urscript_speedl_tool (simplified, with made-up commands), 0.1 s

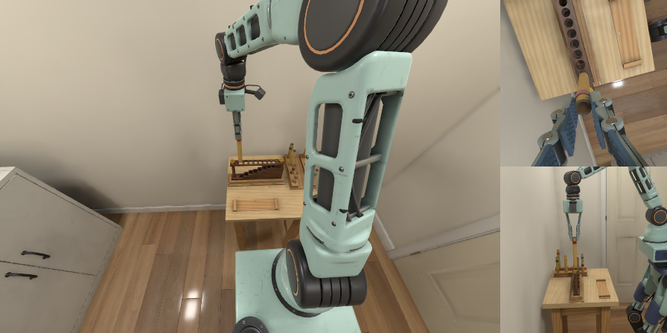R -46 424 508, 1 100 1, 3 1 -100, 19. Base. Camera 761, 0 78 62, 100 0 0

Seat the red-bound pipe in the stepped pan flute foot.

speedl(in_tool([0.002, -0.003, 0.062, 0.00, 0.00, 0.00]), a=5)
rq_move(235)
set_base([0.000, 0.000, 0.00])
